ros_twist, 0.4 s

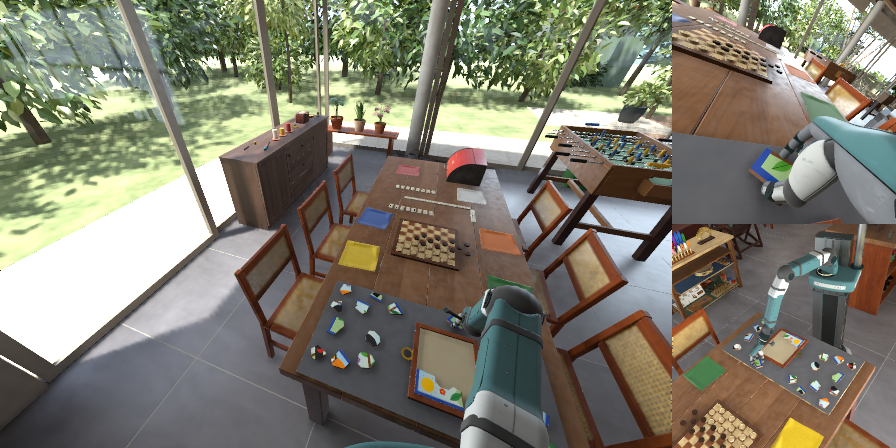R 655 -261 787, 19 16 -97, 72 -69 3, 25, tips 17 19 124, 15 74 125, 6 44 67. Base. Camera 26 183 1744, 79 9 -61, 11 -99 0

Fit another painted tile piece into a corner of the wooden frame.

twist: {linear: {x: 0.004, y: 0.004, z: 0.001}, angular: {x: -0.73, y: 0.40, z: 1.08}}
gripper: {position: 0.011}
thumb: {thumb_x: -0.004, thumb_y: -0.016, thumb_z: 0.003}
index: {index_x: -0.003, index_y: 0.013, index_z: 0.003}
middle: {middle_x: 0.000, middle_y: 0.003, middle_z: -0.006}
cmd_vel: {linear: {x: 0.000, y: 0.000}, angular: {z: 0.000}}
